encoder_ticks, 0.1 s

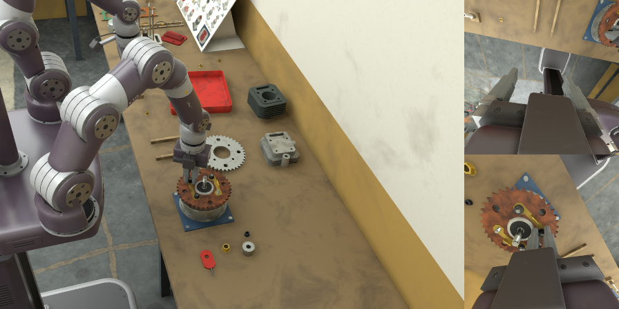R joints -28 32 23 99 0 25 147, 398 -12 108, 0 0 -100, -87 50 0, 12. L joints 8 -19 21 128 0 50 -8, 280 220 307, 1 0 -100, 0 -100 0, 94. Torso joints 796. Base. Camera 87 -997 1199, 29 66 -69, 94 -32 9
1735,2417,2314,3179,2051,2332,3724,12,2137,1833,2284,3502,2045,2617,1960,94,796,0,0,2048

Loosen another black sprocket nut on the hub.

1734,2417,2314,3179,2051,2333,3699,0,2137,1833,2284,3502,2046,2616,1960,94,796,0,0,2048
